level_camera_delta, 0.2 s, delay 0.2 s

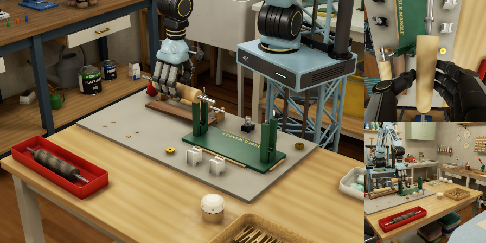R -34 734 1603, -1 100 0, -65 0 -76, 36, tips 0 -30 175, 30 29 178, 0 29 178, -30 29 178. Base. Camera 936, -1 47 88, 100 2 0

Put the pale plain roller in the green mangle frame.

R595481463500500499485t500517495i500490497m500490497r500490497 B500500500
